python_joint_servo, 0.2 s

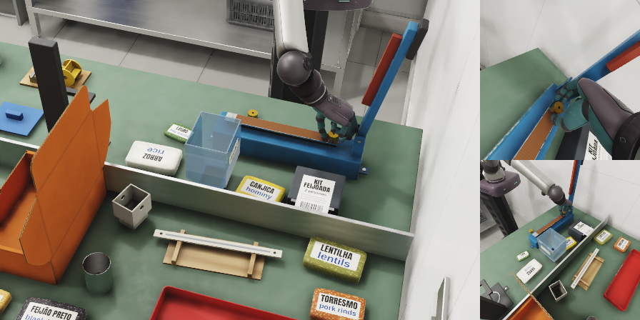R joints 24 61 27 69 16 58 -106, 622 26 923, 0 2 -100, 6 100 2, 30, tips 14 24 124, 24 69 125, 6 69 126, -10 40 61, -22 40 55. Torso joints 742. Base. Camera 1843 -239 2055, -70 2 -71, -1 100 4
arm.servo_j([0.425, 1.071, 0.479, 1.208, 0.286, 1.010, -1.842])
arm.gripper.move(0.030)
arm.move_thumb(0.014, 0.024, 0.124)
arm.move_index(0.024, 0.069, 0.125)
arm.move_middle(0.006, 0.069, 0.126)
arm.move_ring(-0.010, 0.040, 0.061)
arm.move_little(-0.022, 0.040, 0.055)
torso.move(0.742)
base.move(0.000, 0.000, 0.000)

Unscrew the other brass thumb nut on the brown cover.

arm.servo_j([0.463, 0.917, 0.458, 1.532, 0.507, 0.489, -1.542])
arm.move_thumb(0.014, 0.023, 0.124)
arm.move_middle(0.006, 0.070, 0.126)
arm.move_ring(-0.010, 0.040, 0.063)
arm.move_little(-0.021, 0.038, 0.057)
